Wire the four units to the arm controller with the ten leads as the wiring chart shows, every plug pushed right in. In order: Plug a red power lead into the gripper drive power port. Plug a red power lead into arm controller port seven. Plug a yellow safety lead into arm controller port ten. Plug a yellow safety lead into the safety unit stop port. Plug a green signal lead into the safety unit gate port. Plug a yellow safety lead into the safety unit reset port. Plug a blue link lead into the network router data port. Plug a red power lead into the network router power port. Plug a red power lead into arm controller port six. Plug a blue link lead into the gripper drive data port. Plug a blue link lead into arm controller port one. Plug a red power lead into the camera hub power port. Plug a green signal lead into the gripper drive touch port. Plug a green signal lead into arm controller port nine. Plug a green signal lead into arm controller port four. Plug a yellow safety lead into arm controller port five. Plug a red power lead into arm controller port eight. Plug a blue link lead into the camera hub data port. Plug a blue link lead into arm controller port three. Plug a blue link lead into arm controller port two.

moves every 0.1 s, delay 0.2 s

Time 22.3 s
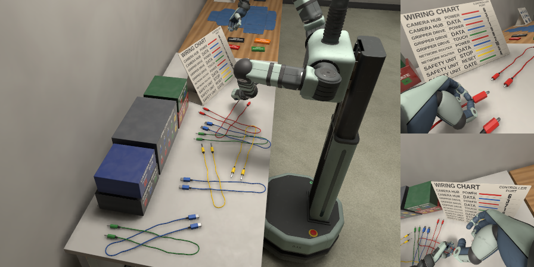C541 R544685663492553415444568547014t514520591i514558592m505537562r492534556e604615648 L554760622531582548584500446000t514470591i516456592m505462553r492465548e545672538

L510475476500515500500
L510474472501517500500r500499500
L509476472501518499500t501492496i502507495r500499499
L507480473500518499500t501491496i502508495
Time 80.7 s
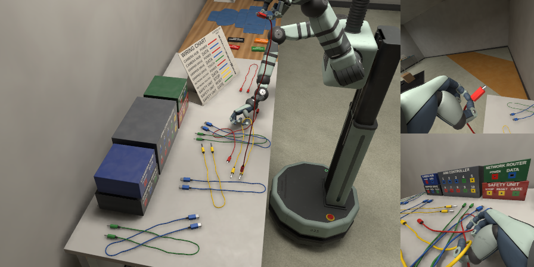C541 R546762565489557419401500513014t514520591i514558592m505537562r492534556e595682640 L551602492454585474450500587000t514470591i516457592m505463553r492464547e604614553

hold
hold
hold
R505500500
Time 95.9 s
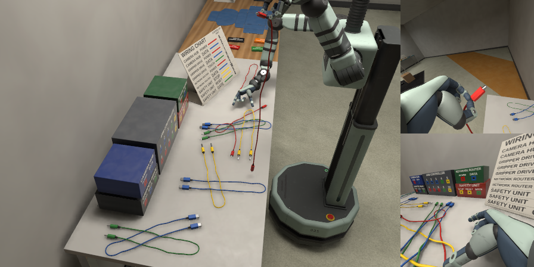C541 R555762609489558419401500513061t513489603i513589604m505537562r492534556e598676667 L551602492454585474450500587000t514470591i516457592m505463553r492464547e604614553

hold
hold
hold
hold
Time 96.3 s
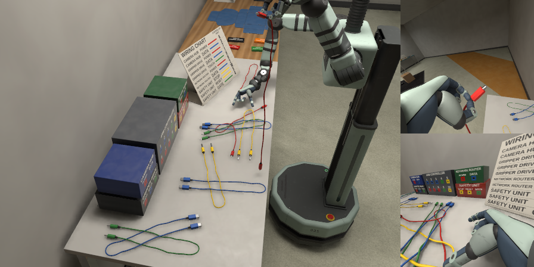C541 R555762609489558419401500513061t513489603i513589604m505537562r492534556e598676667 L551602492454585474450500587000t514470591i516457592m505463553r492464547e604614553

hold
hold
hold
hold
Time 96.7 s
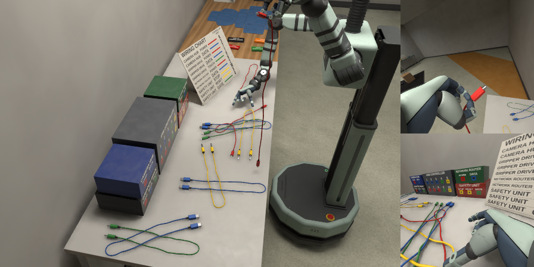C541 R555762609489558419401500513061t513489603i513589604m505537562r492534556e598676667 L551602492454585474450500587000t514470591i516457592m505463553r492464547e604614553

hold
R501495500t500503501i500491499 L501502500
R501488501t500507502i500487495 L499506501500500501500
R501479503t500509499i500486490 L497510502499500502500
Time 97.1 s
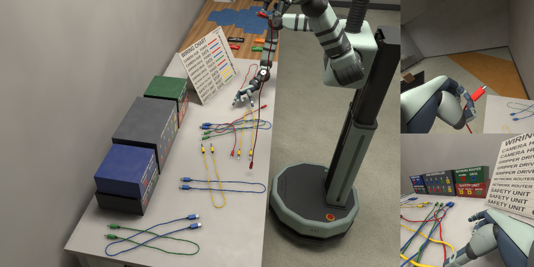C541 R555762609489558419401500513060t513489603i513588604m505537562r492534556e598676667 L551602492454585474450500587000t514470591i516457592m505463553r492464547e604614553

R502472506500501499500t500510494i500489489 L496513502
R504467513501503496500t500511489i500491493 L496515499499500501500
R506464519502504494500t500510488i500491497 L496516495499500502500
R507463524502504493500t500510491i501490499 L497516491
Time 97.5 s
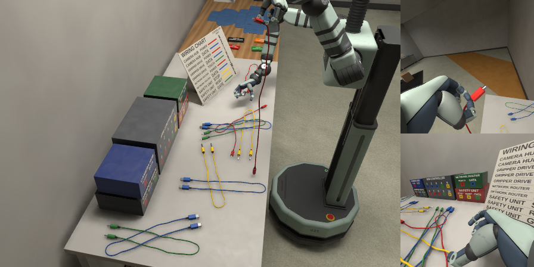C541 R556752611489558419401502515039t513502601i513569593m505537562r492534556e599667668 L548608492453584473450500587000t514470591i516457592m505463553r492464547e605613554

R508463528502505492500t501510496i501495500 L499516487e498500490
R508464531502506492500t501510498i500496500 L499516485e498499488
R508465533502506491500t500504499 L498517483e501497487
R509466534501506490500i500499500 L498518480e503495484
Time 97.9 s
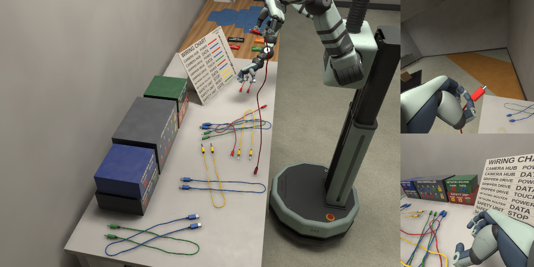C541 R559734624489562422404513524020t514516591i514560592m505537562r492534556e609640674 L546616487451583473450499587000t514470591i516457592m505463553r492464547e607612550

R509467535501506490500t500501500 L499521477e504494481
R509468535500506491500t501503500 L498523474e503496479
R509470535500506491500t500501500i500497499r500500499 L497524472500500500500e501498478
R509471537499506490500i500499500 L497525472
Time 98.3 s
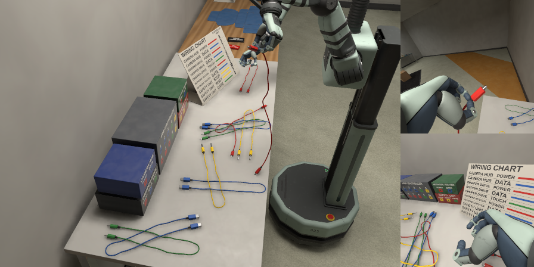C541 R562721638491564424409525532017t513518590i514559592m505537562r492534556e620627675 L545624478451583473450499587000t514470591i516457592m505463553r492464547e609609544

R509471538499506490500t500501500 L497526472
R510471539498506490500i500501500 L497527471
R510471540497507490500i500501500 L496527471500501500500
R510472539497507490500r500500501 L496527471
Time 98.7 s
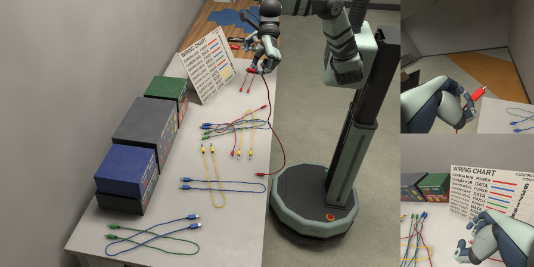C541 R566707656493564423419541541014t514520590i514558592m505537562r492534555e638615678 L542637464451583473450499587000t514470591i516457592m505463553r492464547e610609531

R510473539496507490500 L496529471499502500500
R509473538495507490500 L495530472
R509473537495507491500 L493530474500502500500
R509473535495506492500 L490531479500502500500
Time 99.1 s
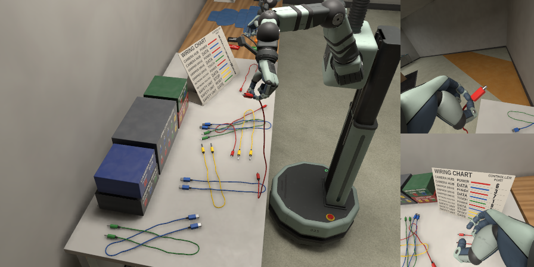C541 R570694674494560420431556547014t514520590i514558591m505537562r492534556e648613681 L540650451451583473452500588000t514470591i516457592m505463553r492464547e609612521

R509475532494506492500 L487533486500503500500
R507481524495504494500 L483534492500504500500
R505488515497503497500 L481534497500504501500
R502494507 L479534501500504501500
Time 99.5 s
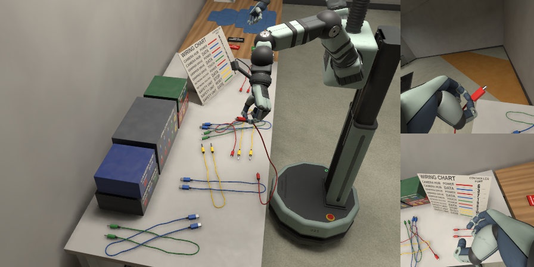C541 R573684686493554416442566547014t514520590i514558591m505537562r492534556e653613685 L534663444450583476456500590000t514470591i516457592m505463553r492464547e605617515

R501498502500500499500 L479533504500505500500
L478531508500505500500
L477530512500504500500
L477530514500505500500
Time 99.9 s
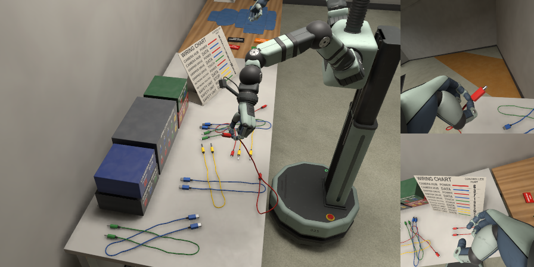C541 R574682689493553415444568547014t514520590i514558591m505537562r492534556e654614686 L524678445449583479462500592000t514470591i516457592m505463553r492464547e598624512

L477530513500505501500
L478529510500505501500
L479527507500505500500
L479526505500506500500
